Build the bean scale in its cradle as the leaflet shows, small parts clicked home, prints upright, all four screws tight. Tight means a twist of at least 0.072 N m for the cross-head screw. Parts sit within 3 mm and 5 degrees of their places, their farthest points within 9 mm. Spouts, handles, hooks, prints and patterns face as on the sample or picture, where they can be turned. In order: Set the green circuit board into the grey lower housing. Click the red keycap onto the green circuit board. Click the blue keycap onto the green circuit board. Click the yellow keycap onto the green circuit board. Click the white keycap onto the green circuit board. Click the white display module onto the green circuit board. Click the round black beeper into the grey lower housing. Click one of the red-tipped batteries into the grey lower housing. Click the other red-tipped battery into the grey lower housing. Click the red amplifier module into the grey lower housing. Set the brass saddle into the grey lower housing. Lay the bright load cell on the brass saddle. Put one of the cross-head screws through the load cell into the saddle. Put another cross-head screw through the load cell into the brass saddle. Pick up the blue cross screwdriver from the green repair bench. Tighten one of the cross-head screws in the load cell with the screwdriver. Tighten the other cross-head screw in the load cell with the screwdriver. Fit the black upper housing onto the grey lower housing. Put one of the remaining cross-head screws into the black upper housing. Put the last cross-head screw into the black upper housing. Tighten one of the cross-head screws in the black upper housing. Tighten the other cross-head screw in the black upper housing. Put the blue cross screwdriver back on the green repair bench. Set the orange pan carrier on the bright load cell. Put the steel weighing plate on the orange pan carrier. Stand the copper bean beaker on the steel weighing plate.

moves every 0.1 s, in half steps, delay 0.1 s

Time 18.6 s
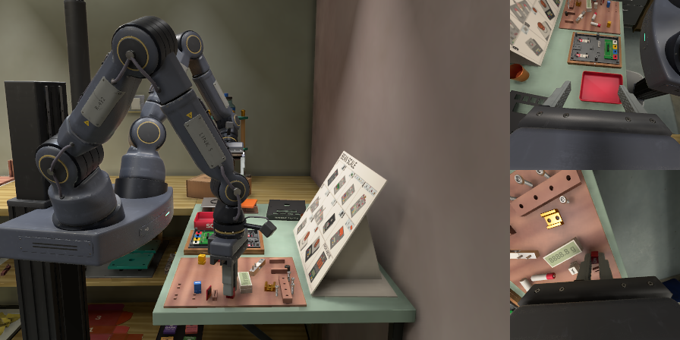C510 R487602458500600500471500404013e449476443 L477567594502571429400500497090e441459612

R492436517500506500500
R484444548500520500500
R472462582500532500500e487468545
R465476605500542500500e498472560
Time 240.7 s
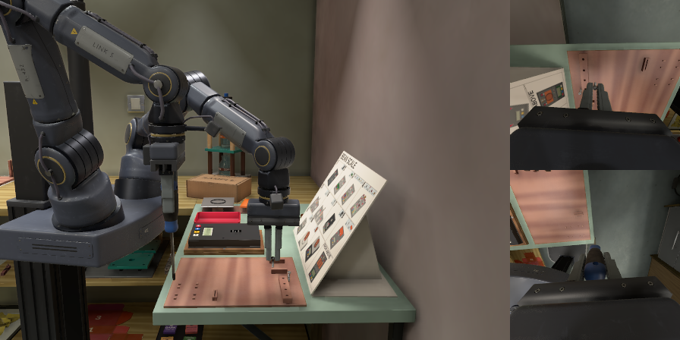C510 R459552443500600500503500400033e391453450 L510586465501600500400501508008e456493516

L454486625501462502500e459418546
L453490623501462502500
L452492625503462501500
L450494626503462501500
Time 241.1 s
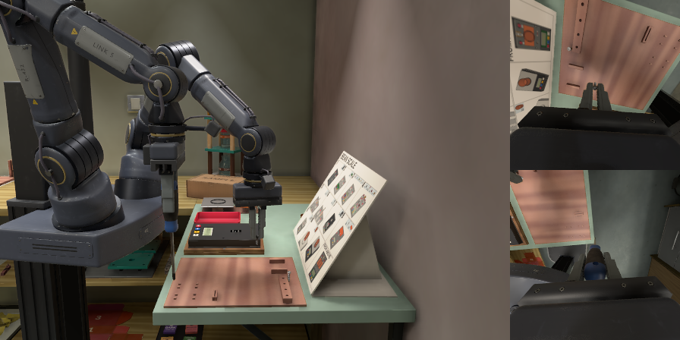C510 R459552443500600500503500400033e391453450 L500582491501600499402500478008e448475526

L452500625501462502500
L453504623500460500500
L453506623500460500500e482466545
L453508623502462499500
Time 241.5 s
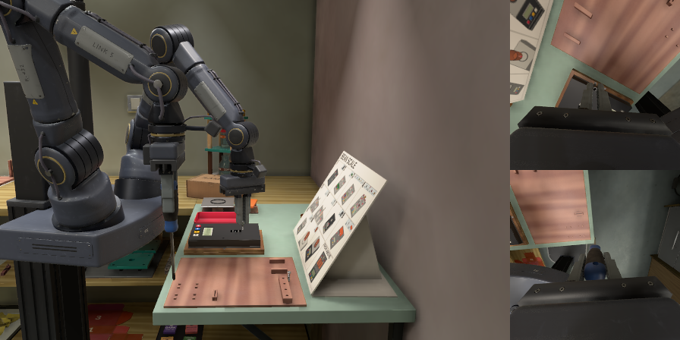C510 R459551443500600500503500400033e391453450 L491582517500600499412500452008e444464538

L453512623503464501500
L456516619501464502500
L458518610500466500500
L466520587500472500500
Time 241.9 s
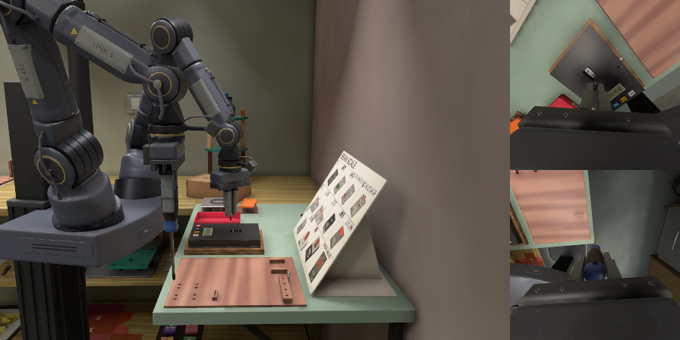C510 R459551443500600500503500400033e391453450 L481585542500600500428500431008e443458548

L478522551502484499500
L491524524
L497516503
L498506501500500500500
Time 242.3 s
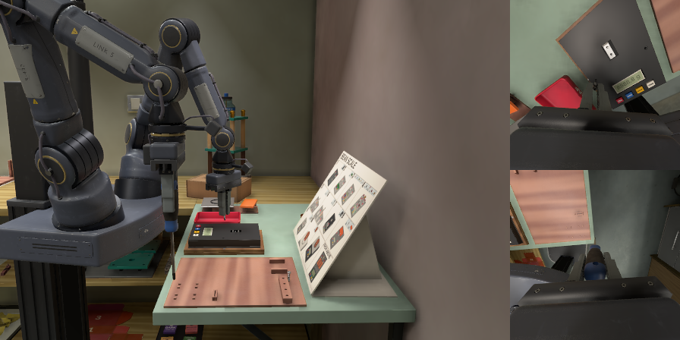C510 R459551444500600500503500400033e391453450 L477589554501600500438501422008e447458553

hold
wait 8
L500500500
hold
hold
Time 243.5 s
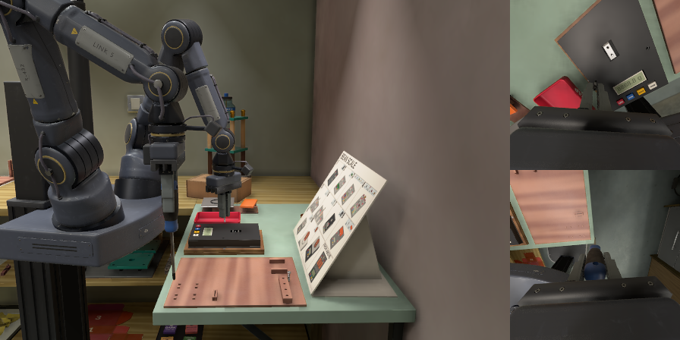C510 R459551443500600500503500400033e391453450 L477590554501600500438501422008e448459553

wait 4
L498502501501500502500
L497506499503500503500
L497508499503500503500
L497510499
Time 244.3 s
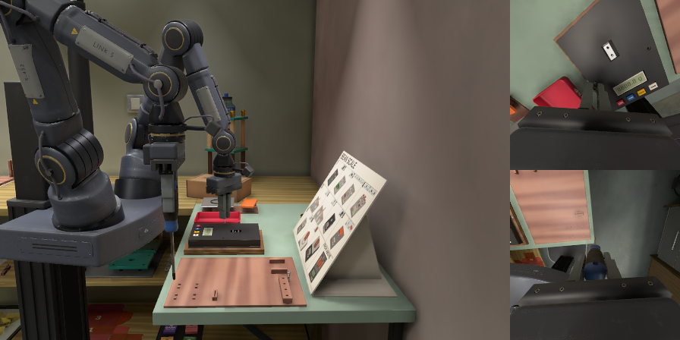C510 R459551443500600500503500400033e391453450 L477591554500600501438501422008e449460552

L498510501
L498510501
L499510503
L498512501500500500500
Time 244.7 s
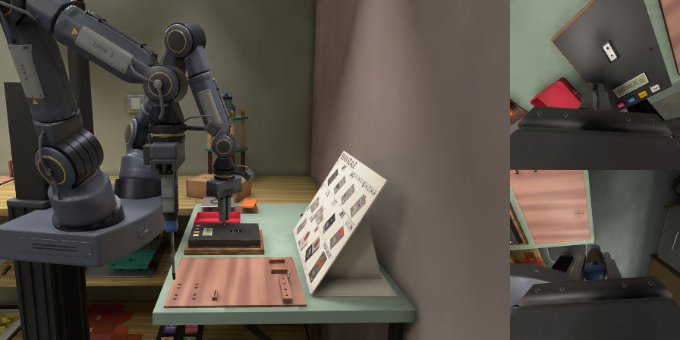C510 R459551443500600500503500400033e391453450 L477594553499600502438501422008e451461550

L498512501
L498510501
L499508503
hold
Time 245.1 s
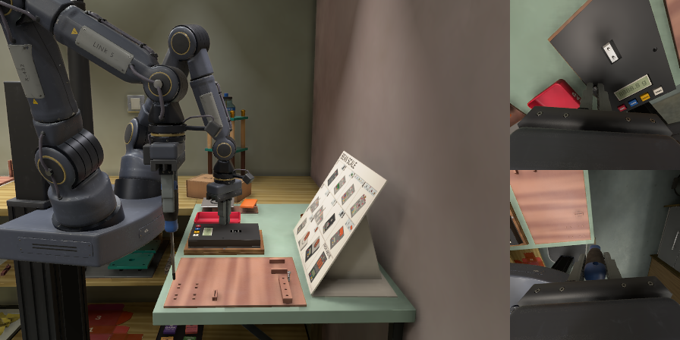C510 R459551443500600500503500400033e391453450 L477596553499600502438501422008e453463550

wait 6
L498500501500500500510
L498500501500500500506
hold
hold
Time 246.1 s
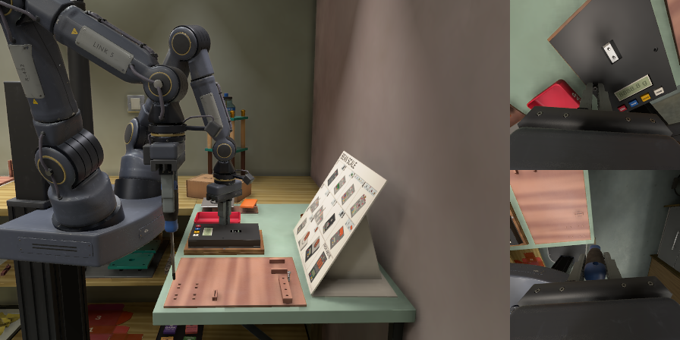C510 R459551443500600500503500400033e391453450 L477596553499600502438501422016e454463550

hold
L500488500
L500472500
L515464474500498500500
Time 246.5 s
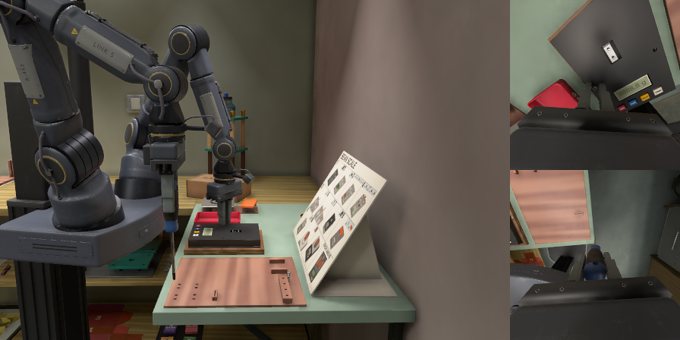C510 R459551443500600500503500400033e391453450 L477596553498600502438501422014e453463550

L534470437500494500500
L554474404499494498500
L560480393499494498504
L563484390499492498500
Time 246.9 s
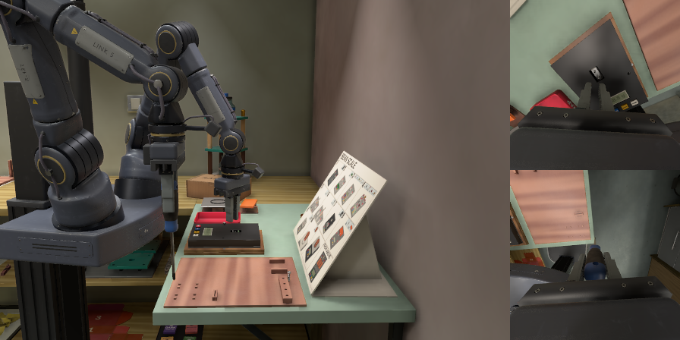C510 R459551443500600500503500400033e391453450 L485589539499600502441501420014e446462543

L566488386497492499500e499542433
L564492387497492499500e508548438
L564498387497492499500e517554443
L564502387497492499500e524562444
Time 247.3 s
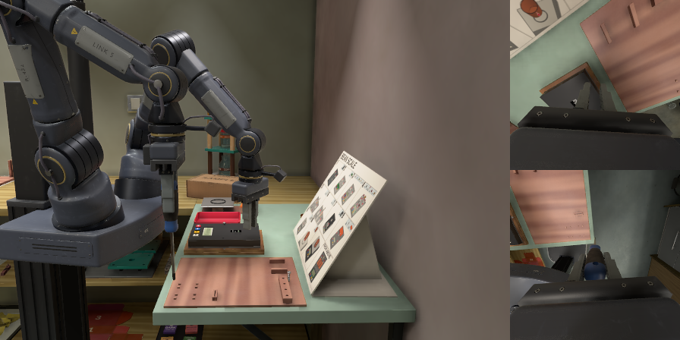C510 R459551443500600500503500400033e391453450 L498587515499600502445501416018e446470530

L565506389497494499500
L566510391497494499500
L565516389497492497500
L558522403
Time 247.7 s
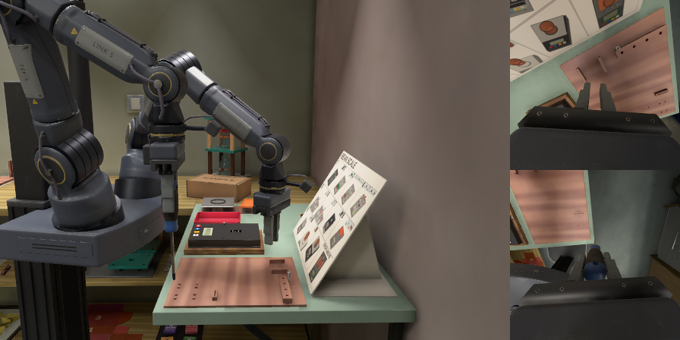C510 R459551443500600500503500400033e391453450 L512589492499600501450501414018e451484519

L547526418497494499500
L529528452
L513530479
L503520497
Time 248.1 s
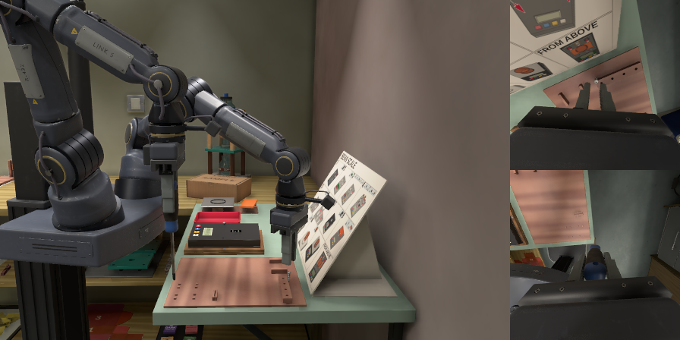C510 R459551443500600500503500400033e391453450 L520594478499600501453500412018e459501513

L501508502499500498500
L501500502
hold
hold
L499498503
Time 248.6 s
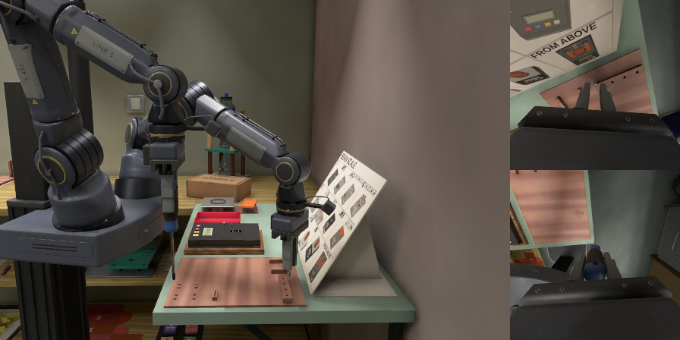C510 R459551443500600500503500400033e391453450 L520597477500600500453500412018e460503513

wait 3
L497496503
hold
L499498503
hold
hold
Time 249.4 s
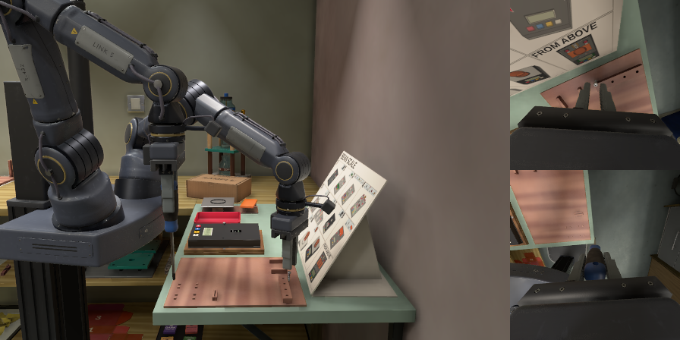C510 R459551443500600500503500400033e391453450 L520596477500600500453500412018e460503513

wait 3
L496508502
L496516500
L496520502
L498516501
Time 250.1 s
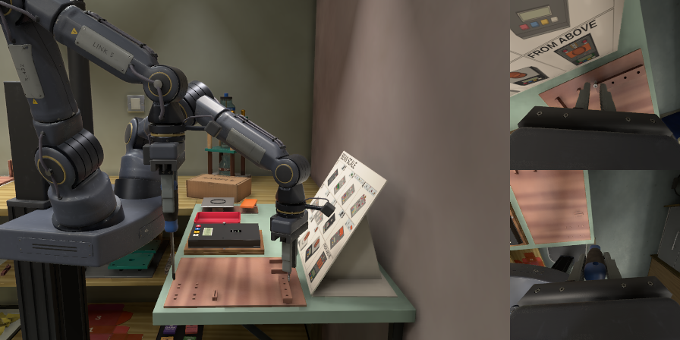C510 R459551443500600500503500400033e391453450 L520598477500600500453500412018e460504513

L499508503
hold
hold
L499498503500500500482
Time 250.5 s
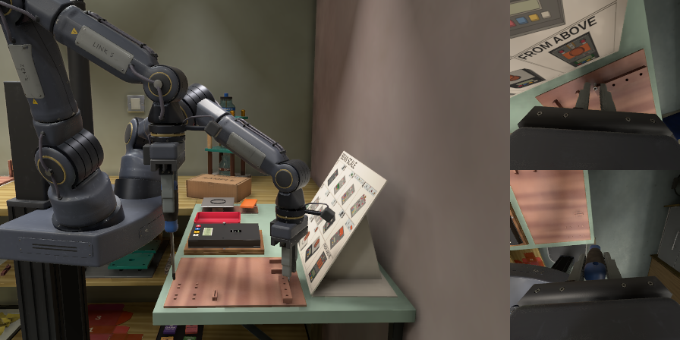C510 R459551443500600500503500400033e391453450 L520601477500600500453500412018e460505512

hold
hold
hold
hold
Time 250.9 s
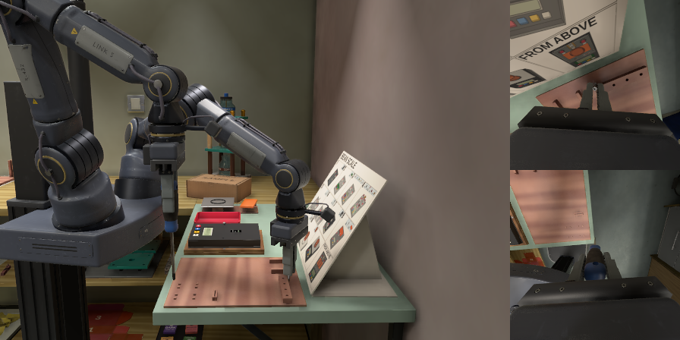C510 R459551443500600500503500400033e391453450 L520600477500600500453500412008e460505512

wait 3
L496482502
L496462502
L495438504e483466505
L489428514e477454508
L467434538e461428515
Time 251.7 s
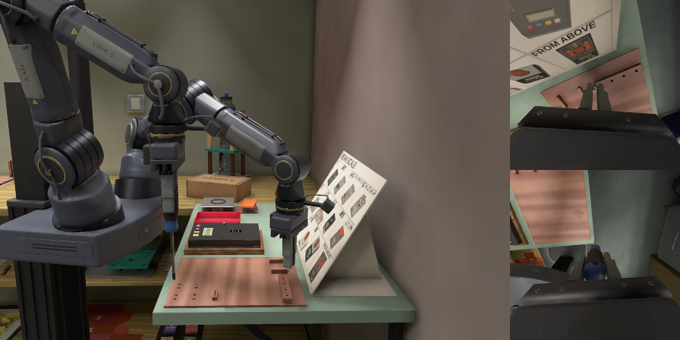C510 R459551443500600500503500400033e391453450 L520594477500600500453500412008e459501513

L440452568e447412523
L421470589e439406531
L412480599e438412538
L410490600e446422541
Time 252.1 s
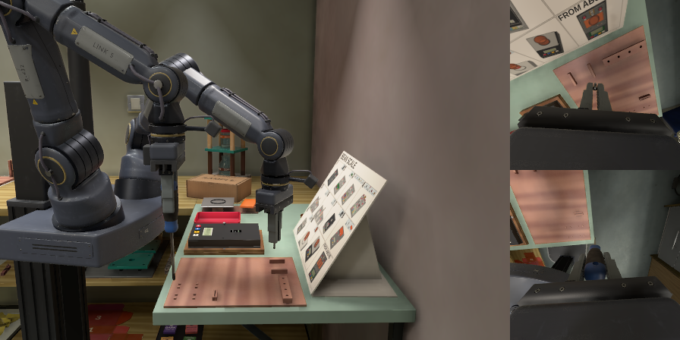C510 R459552443500600500503500400033e391453450 L510584489501600500453500412008e449484518

L409498603e449432544
L408506603e457440547
L412514599e467452545
L419522590e480464539
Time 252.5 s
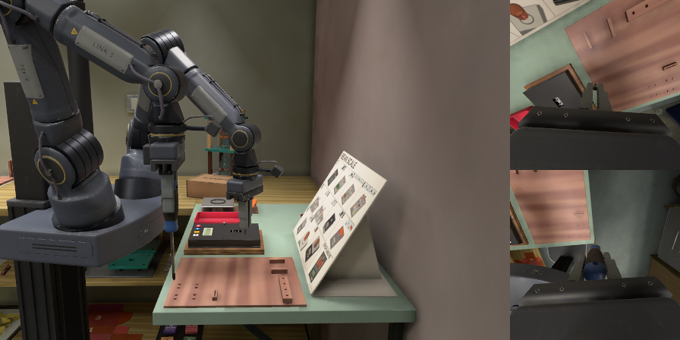C510 R459551443500600500503500400033e391453450 L492583509500600500453500412008e438469527

L435524576e491476530
L459526546
L483526521
L495518504
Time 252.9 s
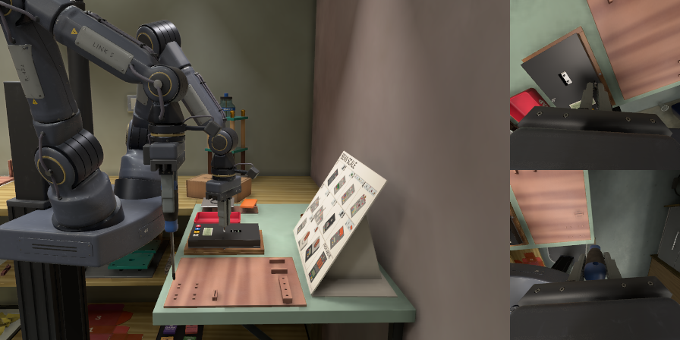C510 R459551443500600500503500400033e391453450 L478588524500600500453500412008e436464534

hold
hold
hold
hold
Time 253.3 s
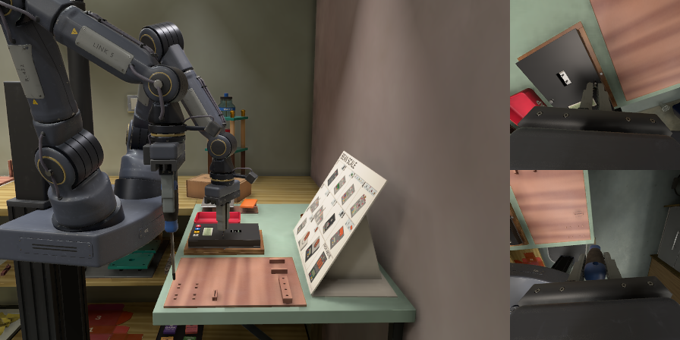C510 R459551443500600500503500400033e391453450 L478590524500600500453500412008e438465533

hold
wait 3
L499502503501500497500
L501504502505500496500
L501508502507500495500
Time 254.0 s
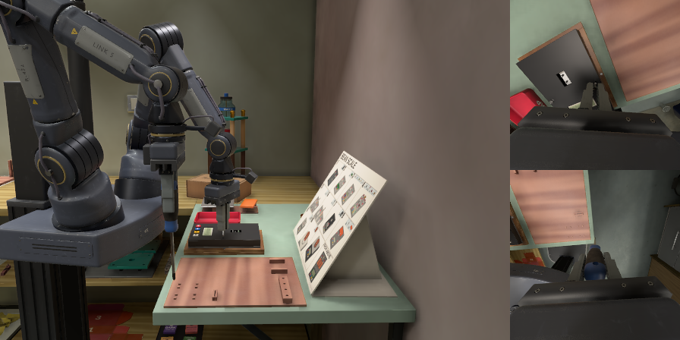C510 R459551443500600500503500400033e391453450 L478590524501600501453501412008e438465533

L498510501
L498512501
L499512503
L499512503
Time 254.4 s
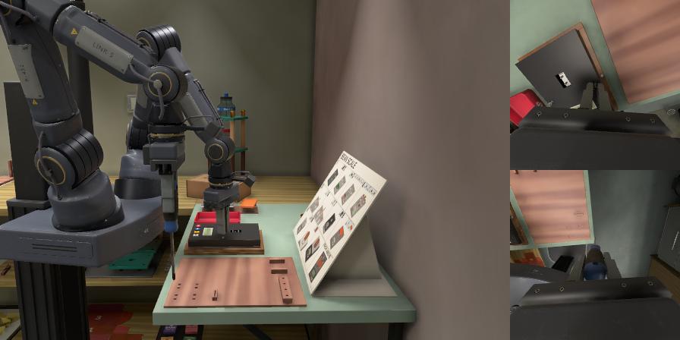C510 R459551443500600500503500400033e391453450 L478593524503600504453504412008e437467529

L499498503
hold
hold
hold
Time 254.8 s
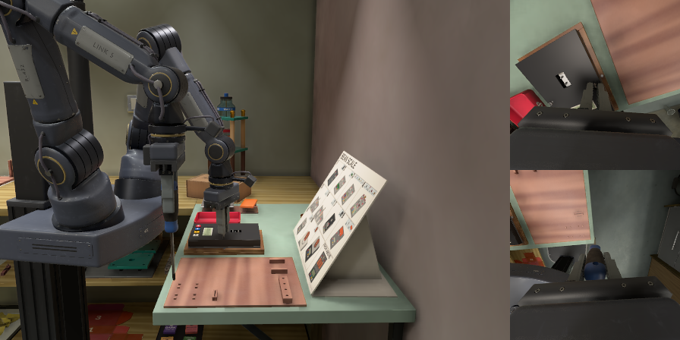C510 R459552443500600500503500400033e391453450 L478593524503600504453504412008e437467529

hold
hold
L499500503
L499502503
hold
hold
L497502503
hold
hold
L496502502
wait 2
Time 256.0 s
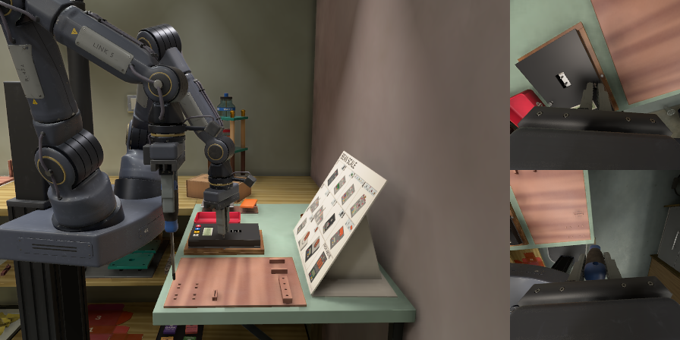C510 R459551443500600500503500400033e391453450 L478593524503600503453504412008e437467530

L498502501
hold
L501504502
hold
L500504504
L497504503
hold
